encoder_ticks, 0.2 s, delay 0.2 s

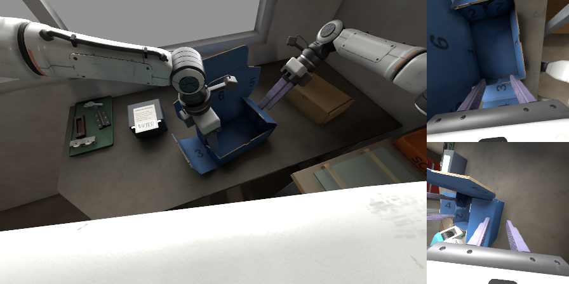R joints 78 42 -87 54 122 -85 -20, 536 -250 828, -17 56 -81, 40 -71 -57, 48. L joints 98 13 -108 100 91 -66 20, 417 -22 831, 8 -12 -99, -92 -39 -3, 70. Torso joints 312. Base. Head -7 59. Camera 136 -8 1266, 52 -6 -85, -12 -99 0
2936,2531,1056,2664,3432,1078,1821,48,3160,2199,822,3189,3079,1300,2273,70,312,0,0,2048,1973,2716

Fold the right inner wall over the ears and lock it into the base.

2932,2527,1060,2663,3437,1077,1826,48,3145,2198,810,3180,3070,1309,2268,72,311,0,0,2048,1973,2716
